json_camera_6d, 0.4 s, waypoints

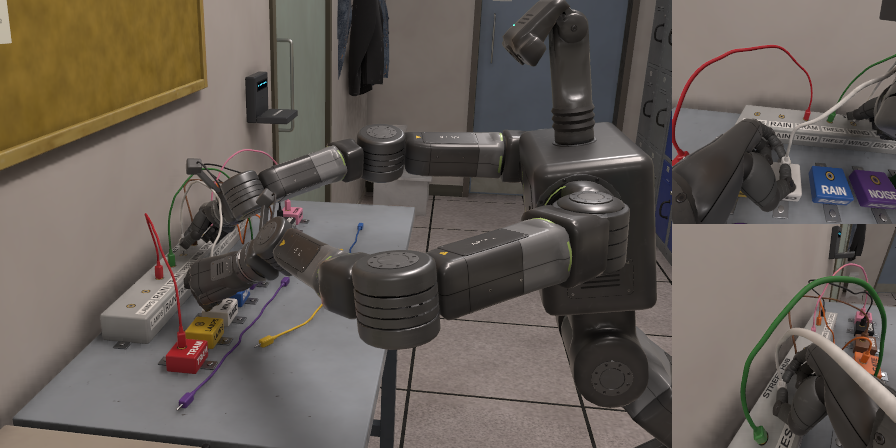R -302 39 1386, -67 70 25, -1 -35 94, 2, tips 18 34 107, 18 56 109, 6 45 62, -10 43 56, -22 42 51. L -213 118 1217, -15 49 86, 98 -2 18, 2, tips 17 -34 107, 19 -56 109, 7 -45 63, -10 -43 56, -22 -42 51. Base. Camera 1376, 1 -95 -32
{"right": {"position": [-0.302, 0.039, 1.386], "rotation": [-0.741, -0.628, -0.237, -0.005, -0.348, 0.938], "gripper": 0.002, "thumb": [0.018, 0.034, 0.107], "index": [0.018, 0.056, 0.109], "middle": [0.006, 0.045, 0.062], "ring": [-0.010, 0.043, 0.056], "little": [-0.022, 0.042, 0.051]}, "left": {"position": [-0.213, 0.118, 1.217], "rotation": [-0.105, -0.872, 0.478, 0.983, -0.018, 0.182], "gripper": 0.002, "thumb": [0.017, -0.034, 0.107], "index": [0.019, -0.056, 0.109], "middle": [0.007, -0.045, 0.063], "ring": [-0.010, -0.043, 0.056], "little": [-0.022, -0.042, 0.051]}, "base": [0.000, 0.000, 0.000]}

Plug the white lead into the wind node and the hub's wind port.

{"right": {"position": [-0.301, 0.049, 1.389], "rotation": [-0.735, -0.631, -0.247, -0.010, -0.355, 0.935], "gripper": 0.000, "thumb": [0.021, 0.058, 0.091], "index": [0.024, 0.033, 0.091], "middle": [0.006, 0.045, 0.062], "ring": [-0.010, 0.043, 0.055], "little": [-0.021, 0.041, 0.051]}, "left": {"position": [-0.213, 0.129, 1.220], "rotation": [-0.106, -0.875, 0.473, 0.983, -0.020, 0.184], "gripper": 0.000, "thumb": [0.020, -0.056, 0.093], "index": [0.024, -0.034, 0.090], "middle": [0.007, -0.045, 0.063], "ring": [-0.011, -0.043, 0.056], "little": [-0.021, -0.041, 0.052]}, "base": [-0.001, 0.000, 0.000]}
